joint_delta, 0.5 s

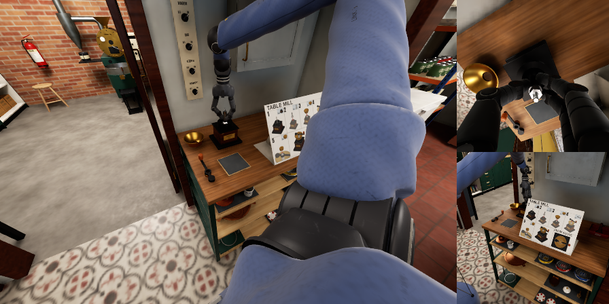R joints -26 130 11 102 -62 29 -98, 680 -621 168, 0 -2 -100, -75 -66 1, 7, tips 0 -16 176, 15 15 178, -15 14 177. Torso joints 602. Base. Head -46 40. Camera 114 -70 577, 53 -55 -65, -72 -70 0

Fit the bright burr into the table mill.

R499499500500502498500507t500496500i500504500m500504500 B500500500
